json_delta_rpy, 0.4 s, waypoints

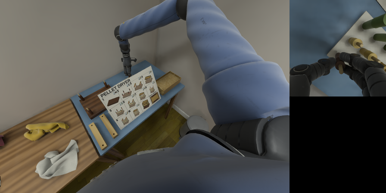R 891 -134 863, 0 -1 -100, -88 47 0, 7, tips 0 -14 176, 15 13 177, -15 18 178. Base. Camera 129 -29 1481, 57 -20 -80, -33 -94 0

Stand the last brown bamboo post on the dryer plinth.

{"arm": {"position": {"x": -27.9, "y": 41.5, "z": 50.0}, "rotation": {"roll": -0.1, "pitch": 0.1, "yaw": 0.0}, "grip": 0.00, "thumb": {"thumb_x": 0.0, "thumb_y": 19.8, "thumb_z": -8.8}, "index": {"index_x": 0.0, "index_y": -12.9, "index_z": -5.6}, "middle": {"middle_x": 0.0, "middle_y": -17.9, "middle_z": -6.8}}, "base": {"forward": -0.1, "left": 0.1, "turn_left": 0.0}}
